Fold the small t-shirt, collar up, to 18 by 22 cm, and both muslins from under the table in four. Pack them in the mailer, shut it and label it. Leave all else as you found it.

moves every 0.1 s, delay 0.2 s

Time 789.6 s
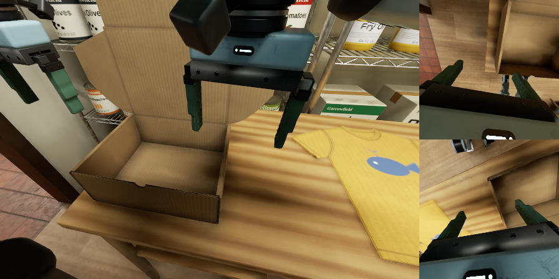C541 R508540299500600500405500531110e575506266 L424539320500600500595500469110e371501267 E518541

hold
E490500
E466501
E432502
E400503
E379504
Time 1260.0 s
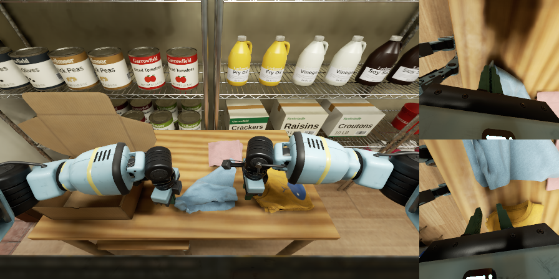C544 R532638323501600500500500600033e603573297 L464642318500600500517500599002e392578293 E500544

R484512513501496500500
R485515512500496501500
R487516510500496501497
R491517508500496500500
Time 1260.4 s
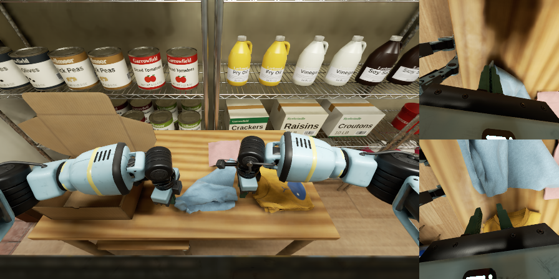C544 R526643328501600500495500600033e596575300 L464642318500600500517500599002e392578293 E500544

R494518506501496500500
R497520502
R499520500500499500500e495506500
R500517500
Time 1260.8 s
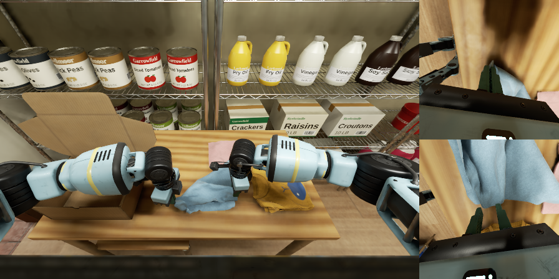C544 R523651331500600500489500599030e591579300 L464642318500600500517500599002e392578293 E500544

R500512501
R500507500
hold
hold
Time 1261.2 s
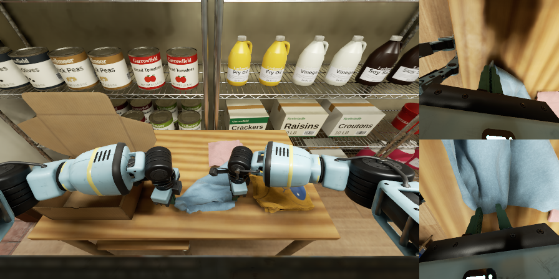C544 R523657331500600500489500599030e590581300 L464642318500600500517500599002e392578293 E500544

hold
R500501500
R500503501
R500504501
R500503500
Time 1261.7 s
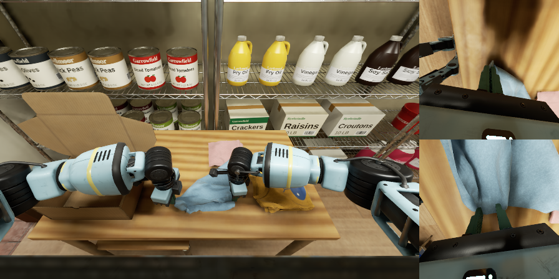C544 R523658331500600500489500599030e590581300 L464642318500600500517500599002e392578293 E500544

R500503500
R500503500
hold
hold
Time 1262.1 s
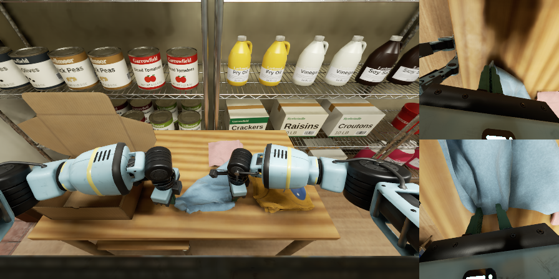C544 R523659331500600500489500599030e589582300 L464642318500600500517500599002e392578293 E500544

hold
R500501500
R500502500
R500503500
R500503500
R500503500
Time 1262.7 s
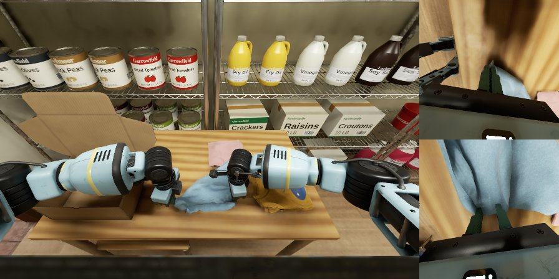C544 R523660331500600500489500599030e589582300 L464642318500600500517500599002e392578293 E500544

R500503500
R500503500
R500503500
hold
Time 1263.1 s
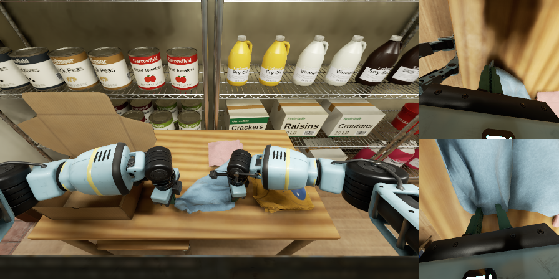C544 R523661331500600500489500599030e589582300 L464642318500600500517500599002e392578293 E500544

hold
hold
hold
R501503500500500500494
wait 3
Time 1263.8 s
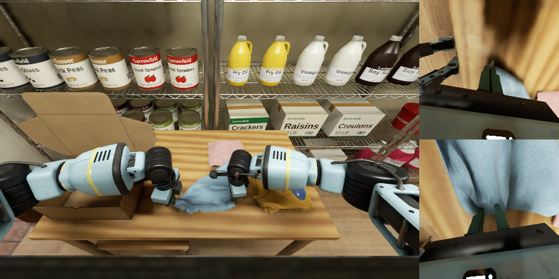C544 R523661331500600501489499599024e589582300 L464642318500600500517500599002e392578293 E500544

R500504499499500500493
hold
hold
R501503499
R501503499500500499494
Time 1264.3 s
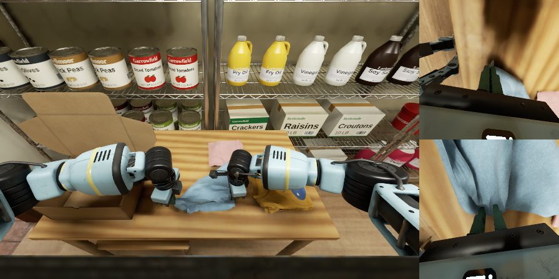C544 R523661332500600500489500599018e589582300 L464642318500600500517500599002e392578293 E500544

hold
hold
R500504498499500500500
R500504498499500500494
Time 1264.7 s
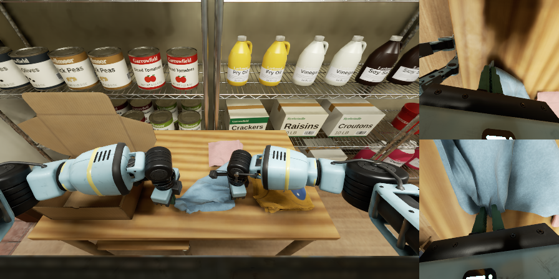C544 R523661332500600501489499599012e589582300 L464642318500600500517500599002e392578293 E500544

R501504498499500500494
R501504499
hold
hold
hold
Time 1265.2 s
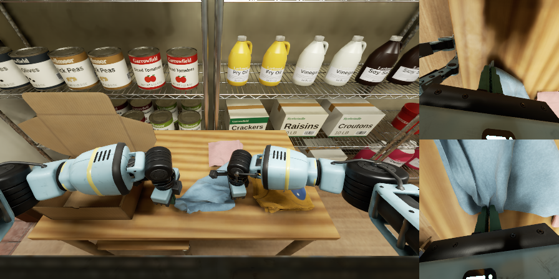C544 R523661332500600500489500599005e589582300 L464642318500600500517500599002e392578293 E500544

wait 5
R501503498
hold
R501504499
hold
hold
hold
hold
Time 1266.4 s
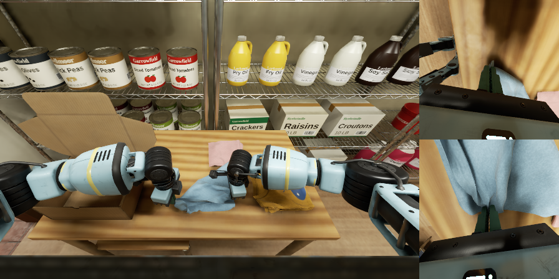C544 R523661331500600500489500599004e589582300 L464642318500600500517500599002e392578293 E500544

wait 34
R501503499
R501502499
hold
R501501499
R501500499
R501500499500500500495
hold
R500500500
L500500500
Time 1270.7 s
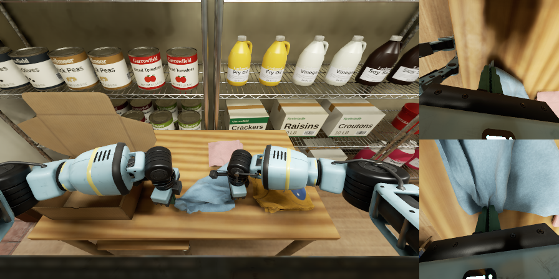C544 R523660331500600500489500599002e589582300 L464642318500600500517500599002e392578293 E500544

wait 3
R500495499 L500498500500504500500
R500489499 L499495500500508500500e499493502
R500481499501501500500 L499491501501513501500e498490503
R500477499 L499489501501516501500e498490503
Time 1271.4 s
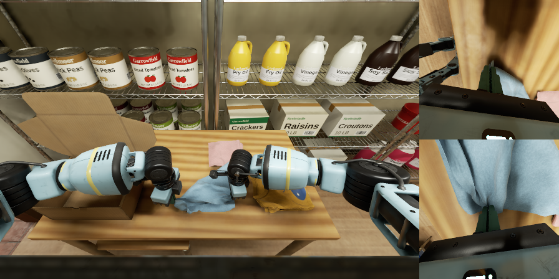C544 R523659331500600500489500599002e590581300 L464641318500600500521500598002e392577293 E500544

R500476498501500500500 L499488501501518500500e497491502
R500476498501500499500 L498488501502518500500e497490501
R500477498501501500500 L499488501502518501500
R500478498502501500500 L499487501501518501500
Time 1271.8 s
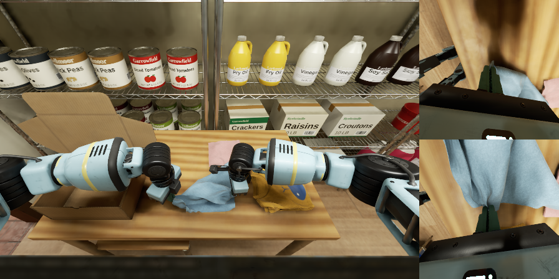C544 R523649330500600502490498599002e592576301 L464636319500600502544498590002e391573294 E500544

R501480498502501500500 L499487501501518501500
R501480498502500500500 L499486502502518502500
R501480498502500501500 L499487502503518502500
R502481498503501501500 L499487501503518502500
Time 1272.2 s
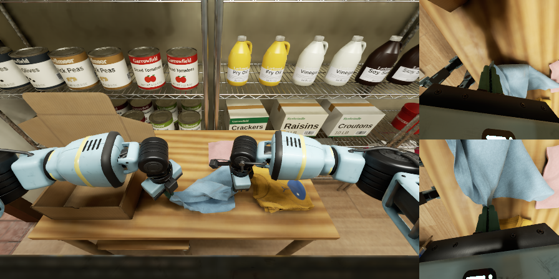C544 R523640330500600505491495599002e595572302 L463631319499600505566497575002e390569295 E500544

R502481499 L499487501502518502500
R503482499502500500500 L499487502502518502500
R503483498502500500500 L499486502502517501500
R503483498503501501500 L499486501502517501500
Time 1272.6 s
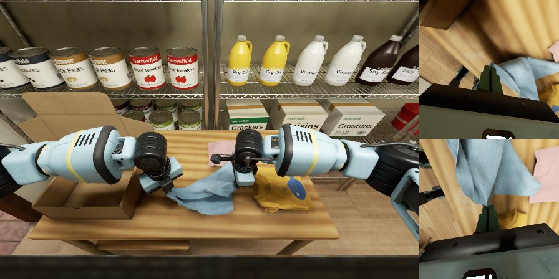C544 R524631329499600508492492599002e598569301 L463625320498600509584496554002e390565296 E500544

R503482498503501501500 L499486502503518502500e497487501
R503483498503500500500 L499486502503518502500e498487501
R503484498502500500500 L500486502503518502500e497488501
R503484499502500501500 L500486502502518502500
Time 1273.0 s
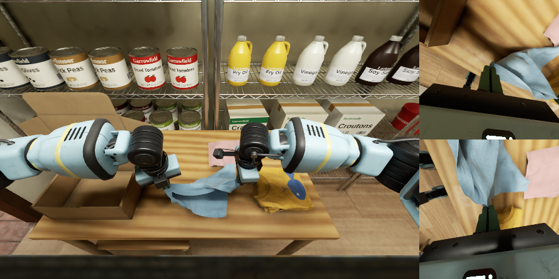C544 R525624328498599513493487599002e600565301 L463619321499599513595497530002e388560296 E500544

R503483498502501501500 L500486501502518502500
R503482498503501500500 L500485502503518502500
R502483498503500500500 L499486501503517502500
R502484499502500501500 L500486501502517502500
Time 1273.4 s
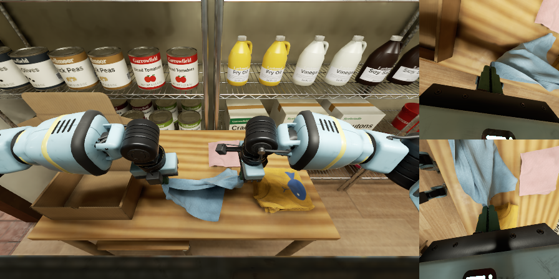C544 R526616327497599516494484598002e603562300 L463613321500599517600499504002e387556295 E500544

R502483499502501501500 L500485502502518502500
R502483499502501500500 L500485502502518502500
R501483498502500500500 L500485501502517503500
R501483498502500501500 L500485501503517504500
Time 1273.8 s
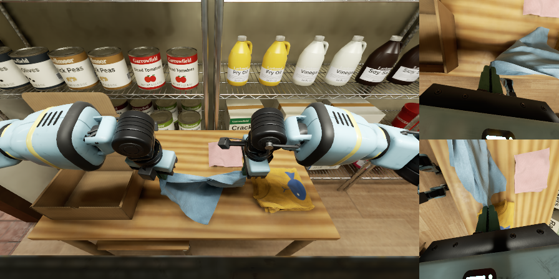C544 R527609327497598520495480598002e604558300 L462606322503598520597502477002e386552295 E500544

R501482499502501501500 L501485501503518505500
R501483498502501500500 L501485501502518505500
R501483499502500500500 L500484502502517505500e501486500
R501482499502500501500 L500485502503517505500e500486499
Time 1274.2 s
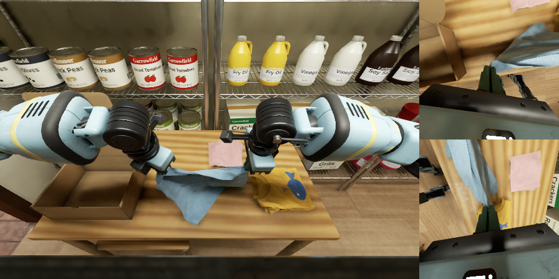C544 R528602326496597523495477597002e605555300 L463600322502597523588509453002e386548295 E500544

R501482498502501501500 L500485501503517504500
R501484498502501501500 L501485501502517504500
R501483499 L501484502502517505500
R501483499502501500500 L501484502503518505500
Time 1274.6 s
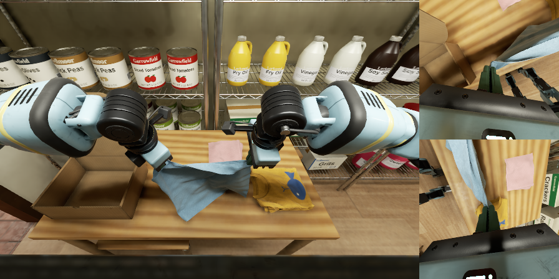C544 R528594326495597526496474597002e606552300 L463593323503596527572517433002e386543295 E500544

R501483499502501500500 L501483501503518505500
R500482499502500501500 L500483501502517505500
R500483499502500501500 L501484501502517505500
R500483499 L501484502503517504500
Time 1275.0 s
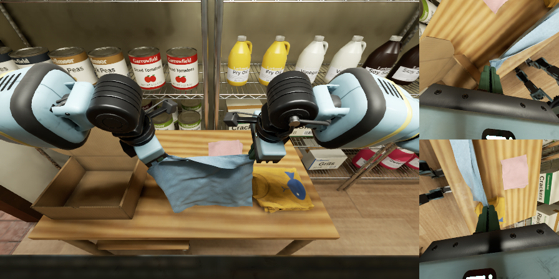C544 R528587326495596528497471596002e606548299 L463586324503596529551524417002e386539295 E500544

R500483499502501501500 L501484501503517504500
R500483499502501501500 L501483501503517505500
R501483499502501500500e501487499 L502483501502517505500
R501483499502500500500 L502483501502517504500
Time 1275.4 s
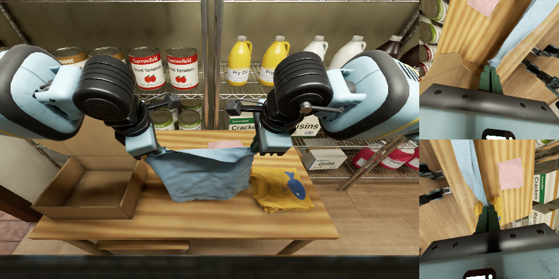C544 R529580325494595531499469595002e607544299 L464579324505595532526530408002e386536294 E500544

R500486499 L501487501502514503500
R499490500501500501500 L500491501502510503500
L501495500501505502500e500494499
R500499500 L501498500
